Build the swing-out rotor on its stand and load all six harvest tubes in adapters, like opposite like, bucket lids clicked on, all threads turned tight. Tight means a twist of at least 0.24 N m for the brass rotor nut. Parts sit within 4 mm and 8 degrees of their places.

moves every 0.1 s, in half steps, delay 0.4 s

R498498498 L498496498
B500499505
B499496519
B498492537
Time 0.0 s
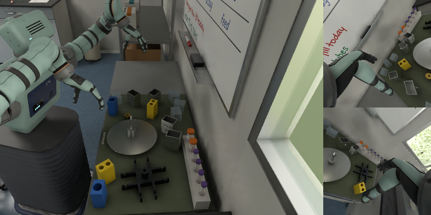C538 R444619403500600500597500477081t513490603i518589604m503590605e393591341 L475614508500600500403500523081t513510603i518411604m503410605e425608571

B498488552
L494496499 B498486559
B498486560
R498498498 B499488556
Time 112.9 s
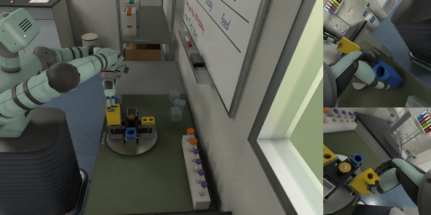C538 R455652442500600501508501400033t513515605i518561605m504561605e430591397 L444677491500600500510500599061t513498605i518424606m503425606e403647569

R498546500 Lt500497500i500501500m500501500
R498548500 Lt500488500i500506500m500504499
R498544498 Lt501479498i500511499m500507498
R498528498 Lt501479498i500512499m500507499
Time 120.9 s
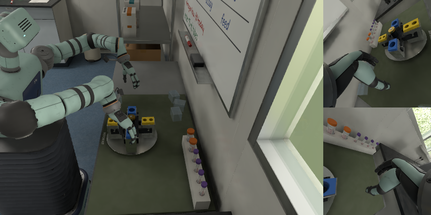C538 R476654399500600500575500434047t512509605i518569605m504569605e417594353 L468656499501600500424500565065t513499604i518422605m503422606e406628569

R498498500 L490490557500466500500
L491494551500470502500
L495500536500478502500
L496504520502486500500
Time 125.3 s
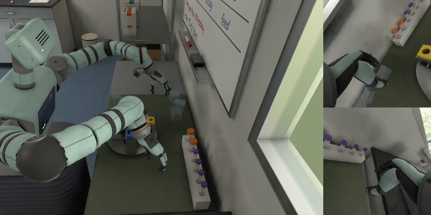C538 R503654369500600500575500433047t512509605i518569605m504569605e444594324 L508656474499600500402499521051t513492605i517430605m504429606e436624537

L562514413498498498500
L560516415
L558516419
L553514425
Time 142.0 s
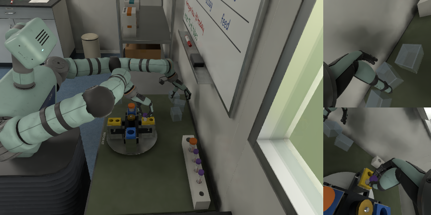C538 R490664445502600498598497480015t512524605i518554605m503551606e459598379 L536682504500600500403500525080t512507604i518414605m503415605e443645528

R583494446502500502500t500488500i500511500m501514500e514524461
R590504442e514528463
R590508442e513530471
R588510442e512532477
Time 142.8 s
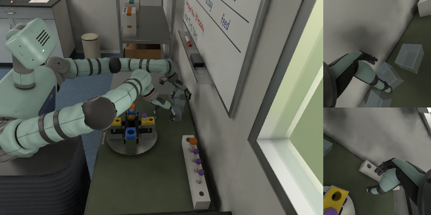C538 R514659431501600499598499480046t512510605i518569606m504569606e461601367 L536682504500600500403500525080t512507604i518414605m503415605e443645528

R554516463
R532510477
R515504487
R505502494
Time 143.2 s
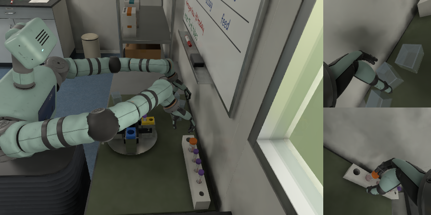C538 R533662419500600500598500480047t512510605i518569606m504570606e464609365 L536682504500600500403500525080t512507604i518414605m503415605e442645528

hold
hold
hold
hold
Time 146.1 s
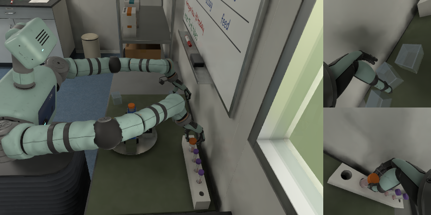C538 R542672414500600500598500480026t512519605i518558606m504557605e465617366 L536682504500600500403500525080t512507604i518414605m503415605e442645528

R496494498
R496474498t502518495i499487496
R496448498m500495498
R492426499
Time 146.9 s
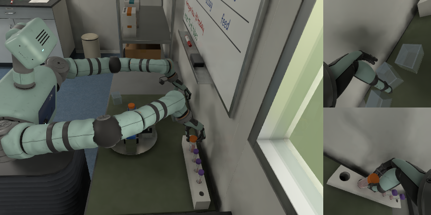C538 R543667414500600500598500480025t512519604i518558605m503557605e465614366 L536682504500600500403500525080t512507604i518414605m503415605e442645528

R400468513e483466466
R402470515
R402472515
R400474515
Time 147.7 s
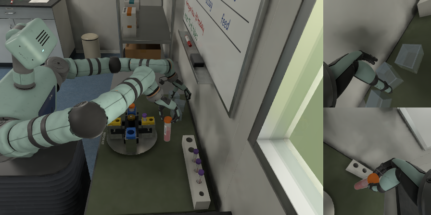C538 R510646419501600500598499480025t512519604i519557605m504557605e456592354 L536682504500600500403500525080t512507604i518414605m503415605e443645528

R414488512
R437496508
R459504504
R478504502
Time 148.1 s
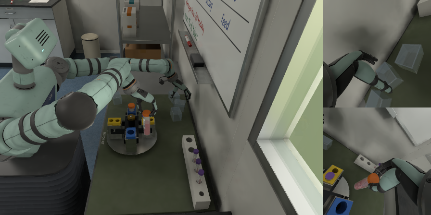C538 R491642422501600500598499480025t512519604i519557605m504557605e453586353 L536682504500600500403500525080t512507604i518414605m503415605e443645528

R490502501
hold
hold
hold
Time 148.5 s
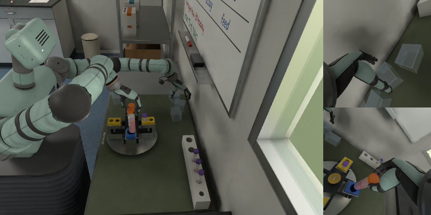C538 R477641424500600500598500480025t512519604i519557605m504557605e451583355 L536682504500600500403500525080t512507604i518414605m503415605e443645528

hold
hold
hold
R500498498
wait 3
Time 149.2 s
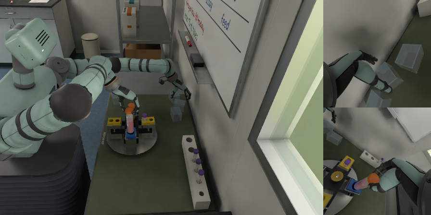C538 R476642424500600500598500480025t512519604i519557605m504557605e451583355 L536682504500600500403500525080t512507604i518414605m503415605e443645528

R498498496504500500500
R501500494506500503500
R500502496
R498502498502500500500
R498504498t503521494i498485495
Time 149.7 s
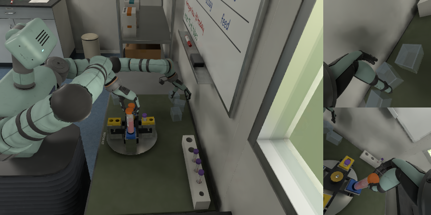C538 R476642424500600500598500480025t512519604i519557605m504557605e451583355 L536682504500600500403500525080t512507604i518414605m503415605e443645528

R498506498
R498512498
R498514498
R498508498
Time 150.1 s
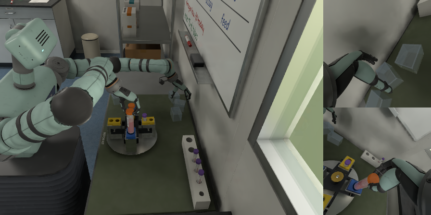C538 R477643424498600502598502480025t512519604i519557605m504557605e451584354 L536682504500600500403500525080t512507604i518414605m503415605e443645528

hold
hold
hold
hold
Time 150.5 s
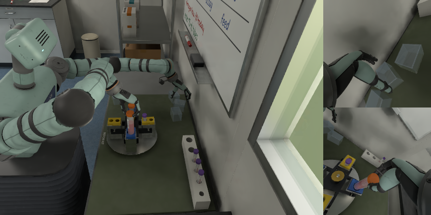C538 R477646424499600503598502480025t513519605i517557605m504556605e452586354 L536682504500600500403500525080t512507604i518414605m503415605e443645528

R496506500
R496516500
R498528500
R498540498e520532506
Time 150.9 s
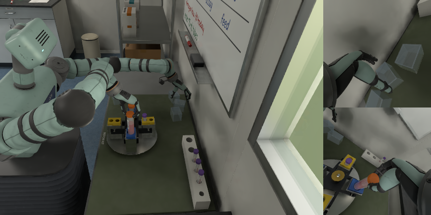C538 R477646424499600503598502480025t513519605i517557605m504556605e453586354 L536682504500600500403500525080t512507604i518414605m503415605e443645528

R498546498
R498548498t502521494m500495499
R498548498
R498544498502502500500
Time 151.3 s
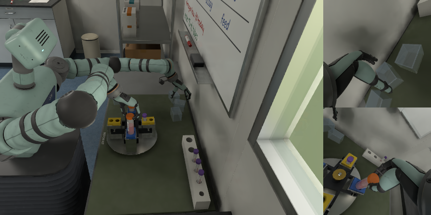C538 R476650424499600503598502480025t513519605i517557605m504556605e454588355 L536682504500600500403500525080t512507604i518414605m503415605e443645528

R498528498
R496512498500500500500
R496502498
R498500498
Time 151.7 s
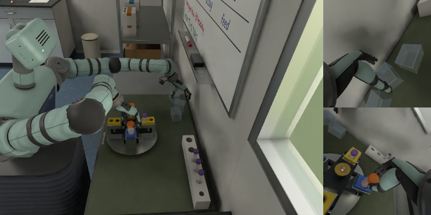C538 R477663424498600503598502480025t513519605i517557605m504556605e458596357 L536682504500600500403500525080t512507604i518414605m503415605e443645528

hold
hold
R498498498t501516496i500489497m500496499
Rt500505499i500496499m500499500
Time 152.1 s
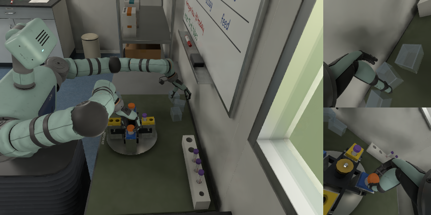C538 R476665424498600503598502479025t513519605i517557605m504556605e459596357 L536682504500600500403500525080t512507604i518414605m503415605e443645528

R498496498t500499500i500501500m500501500
R498494498t500499500m500501500
R498480496t500499500i500502500m500502500
R505464494t500498500i500502500m500503500
R528464481500496500500t500495500i500506500m500507500
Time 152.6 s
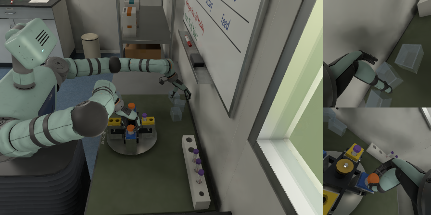C538 R476665424498600503598502479027t513518605i518558605m503557606e459596357 L536682504500600500403500525080t512507604i518414605m503415605e443645528

R556472465500492500500m500507500
R575484453500490500500t500498500
R583494448498490498500
R585498448498492498500
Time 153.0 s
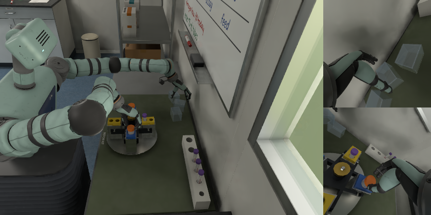C538 R478661423498600503598502480032t513516605i518561605m503560606e458594356 L536682504500600500403500525080t512507604i518414605m503415605e443645528

R585500450500492498500
R583502450500490498500
R583504450498490498500
R585506450498490496500
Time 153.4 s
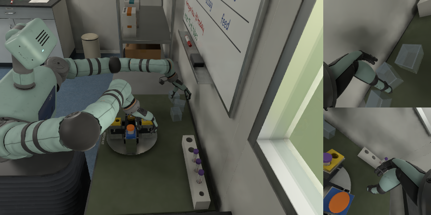C538 R495658413498600502599502487040t513513605i518565606m503566606e456596345 L536682504500600500403500525080t512507604i518414605m503415605e443645528

R585506450500490496500
R583508450500490498500
R583510452498490498500
R579510455498492498500
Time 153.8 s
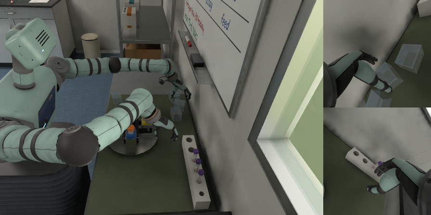C538 R514660403498600501600502494040t513513605i518565606m503566606e456601338 L536682504500600500403500525080t512507604i518414605m503415605e443645528

R570510460500492498500
R551508471500494496500
R530506483
R513502491500498498500
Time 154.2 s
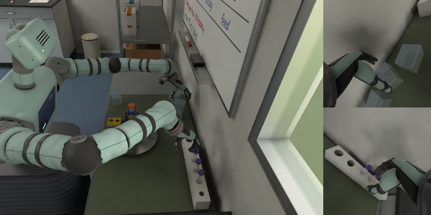C538 R533662392499600500600501502040t513513605i518565606m503566606e458607337 L536682504500600500403500525080t512507604i518414605m503415605e442645528

R504500496
hold
hold
hold
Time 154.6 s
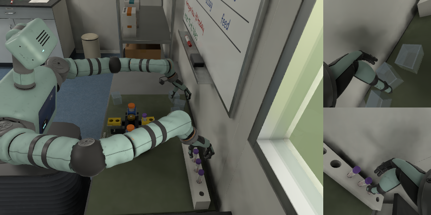C538 R544664386500600500600500505040t513513605i518565606m503566606e460612340 L536682504500600500403500525080t512507604i518414605m503415605e442645528

hold
hold
R496496502
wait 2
R496496500
hold
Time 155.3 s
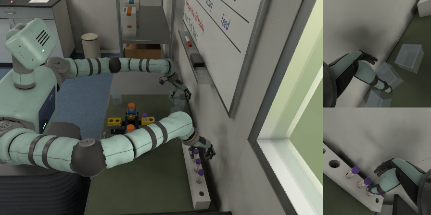C538 R544665386500600500600500506040t513513605i518565606m503566606e460613340 L536682504500600500403500525080t512507604i518414605m503415605e442645528

R496500498t500504500i500497500m500496500
R496514498t500506500i500495500m500494500
R496528500t500506500i500495500m500494500
R498528500t500505500i500494500m500494500
R498520498t500505500i500494500m500494500
R496508498t500505500i500494500m500494500
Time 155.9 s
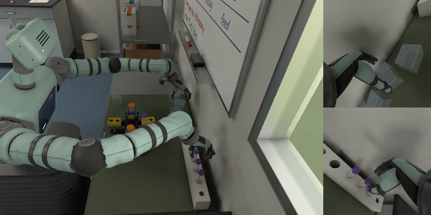C538 R544665386500600500600500506039t513513605i518565606m503565606e460613340 L536682504500600500403500525080t512507604i518414605m503415605e442645528

Rt500505500i500494500m500494500
Rt500505500i500494500m500494500
Rt500505500i500494500m500494500
R498498500t500500499i500499499
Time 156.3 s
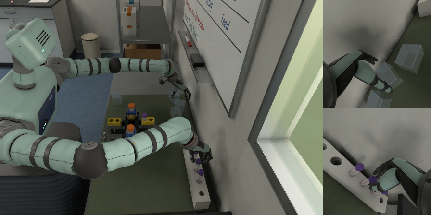C538 R544671386500600500600500506024t513520605i518558606m503557606e461616340 L536682504500600500403500525080t512507604i518414605m503415605e442645528

Rt501509497i500494497m500497498
Rt501517494i499489496m500496497
Ri499490497
hold
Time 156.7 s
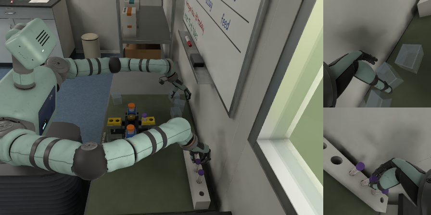C538 R544671386500600500600500506015t513524605i518552606m503551606e461616340 L536682504500600500403500525080t512507604i518414605m503415605e442645528

Ri499490497m501495498
hold
Rt502516495i500489496
Ri500488496
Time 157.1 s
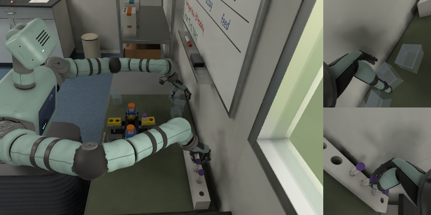C538 R544671386500600500600500506013t512525604i518552605m503550605e461616340 L536682504500600500403500525080t512507604i518414605m503415605e442645528

Rt502517495
Rm500494497
hold
R496492500t502518494i498488495
R496470500
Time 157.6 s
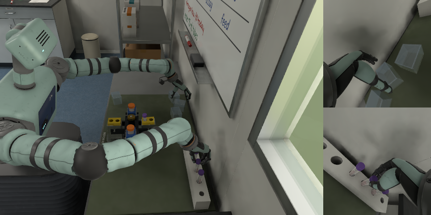C538 R544671386500600500600500506013t512525604i519551605m503550605e461616340 L536682504500600500403500525080t512507604i518414605m503415605e442645528

R498444498i499487495
R496420500500498500500t503519493
R494404503500494500500i499487495m501494497
R485398515500486500500t503520493
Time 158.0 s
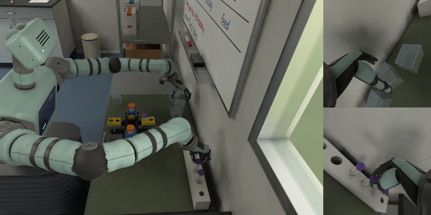C538 R544671386500600500600500506013t512525604i518551605m503550605e461616340 L536682504500600500403500525080t512507604i518414605m503415605e442645528

R473404530500476500500i498486495m501493497
R459420548500472500500
R446438565500472500500
R437458574500472500500
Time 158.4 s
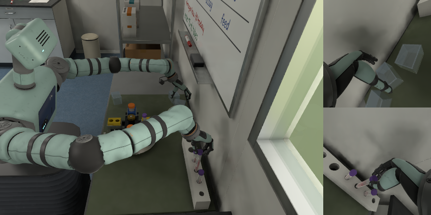C538 R544655387500600500600500508012t513526604i519551605m503550605e459609340 L536682504500600500403500525080t512507604i518414605m503415605e442645528

R434472578500474500500
R434484582502474502500
R434492584502472502500
R434498582502472500500
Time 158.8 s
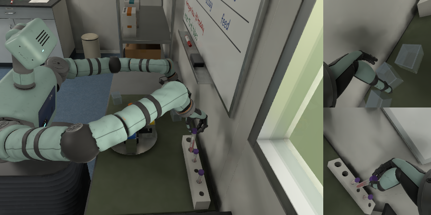C538 R536638397500600500596500527012t513525604i518551605m504550605e457600341 L536682504500600500403500525080t512507604i518414605m503415605e442645528

R432502580502472500500
R432508580500472500500
R434512580500472500500
R439516577502474502500
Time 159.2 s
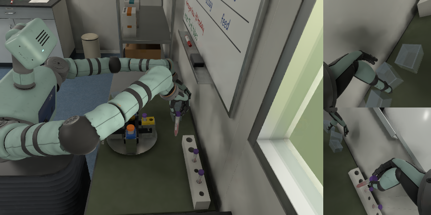C538 R522634415500600500589500546012t513525604i518551605m504550605e456597344 L536682504500600500403500525080t512507604i518414605m503415605e443645528

R443516567502478502500
R457514548502482500500
R471510529502488500500
R485506515500494500500
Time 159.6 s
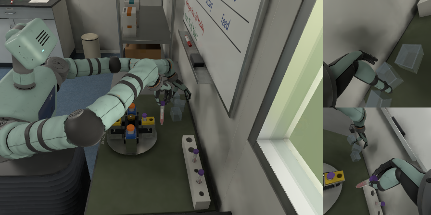C538 R507636433501600500577500564012t513525604i518551605m504550605e458597350 L536682504500600500403500525080t512507604i518414605m503415605e443645528

R491502505500498500500
R496498500
hold
hold
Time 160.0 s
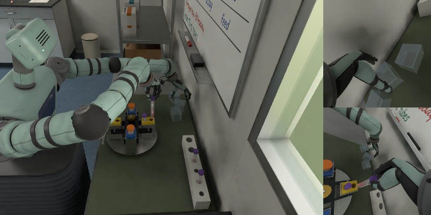C538 R498640445500600501567500574012t513525604i518551605m504550605e460598356 L536682504500600500403500525080t512507604i518414605m503415605e443645528

hold
hold
R499496494
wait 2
R498498498
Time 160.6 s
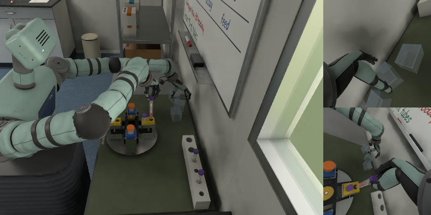C538 R497641446500600501567500575012t513525604i518551605m504550605e460599357 L536682504500600500403500525080t512507604i518414605m503415605e443645528

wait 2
R498498500502498502500
R498500500504498502500
R498504498
R496508498
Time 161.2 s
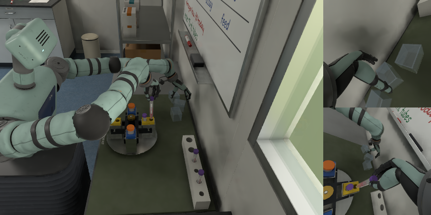C538 R497641445500600501567500574012t513525604i518551605m504550605e460599356 L536682504500600500403500525080t512507604i518414605m503415605e443645528

R496512498
R498518498
R498532498
R498546498
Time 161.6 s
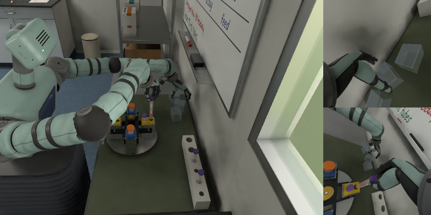C538 R497641446499600502566499575012t513525604i518551605m504550605e460600356 L536682504500600500403500525080t512507604i518414605m503415605e443645528

R498552498
R498552498
R498554498e512540503
R498550498
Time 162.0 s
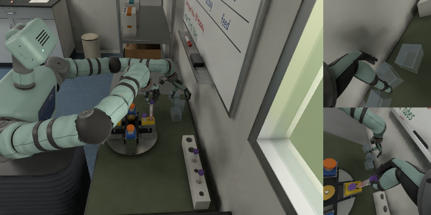C538 R497647446499600502566499575012t513525604i518551605m504550605e461602356 L536682504500600500403500525080t512507604i518414605m503415605e443645528

R498532498
R498514498
hold
R498498498
